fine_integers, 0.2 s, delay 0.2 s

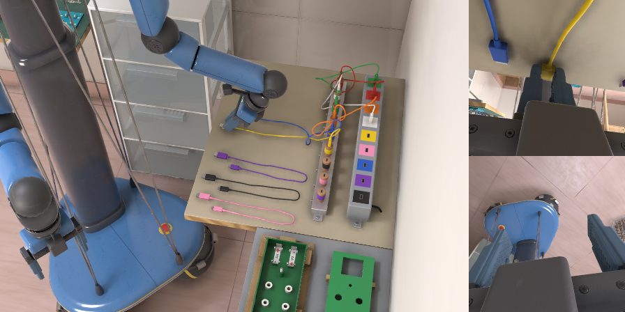R 441 -261 221, 0 0 -100, 0 -100 0, 94. L 222 351 21, -44 -35 -83, 62 -79 0, 15. Base. Camera 1222 -356 1387, -51 37 -78, 62 79 -3
44119,-26134,22127,31410,-6,60,9400,22185,35080,2111,26763,9213,-8273,1481,0,0,0

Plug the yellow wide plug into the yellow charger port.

44102,-26140,22133,31411,-5,64,9400,24164,36020,7540,28183,9718,-5266,0,-1,2,1
